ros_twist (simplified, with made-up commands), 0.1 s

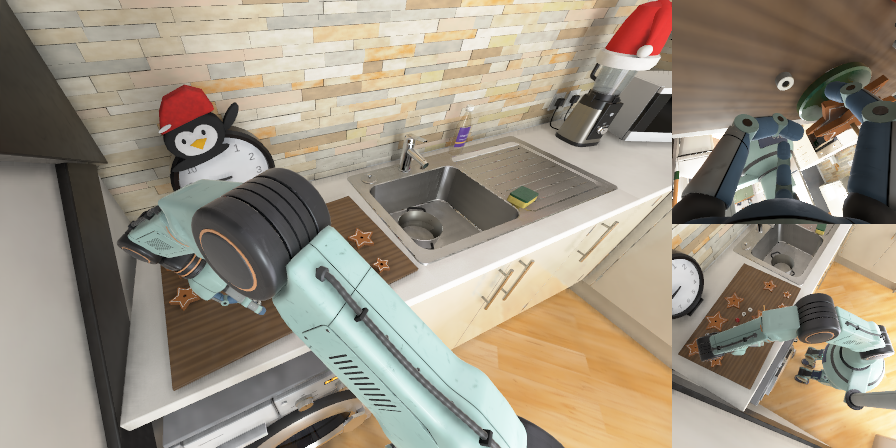R 456 175 968, -23 -47 -85, -12 -86 50, 68, tips 0 14 124, 48 28 146, -49 28 147. Base. Camera 45 170 1539, 64 -36 -68, -49 -87 0

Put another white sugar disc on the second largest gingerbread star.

twist: {linear: {x: -0.006, y: -0.001, z: -0.002}, angular: {x: -0.04, y: -0.01, z: 0.07}}
gripper: {position: 0.068}
thumb: {thumb_x: 0.000, thumb_y: 0.000, thumb_z: 0.000}
index: {index_x: 0.000, index_y: 0.000, index_z: 0.000}
middle: {middle_x: 0.000, middle_y: 0.000, middle_z: 0.000}
cmd_vel: {linear: {x: 0.000, y: 0.000}, angular: {z: 0.00}}
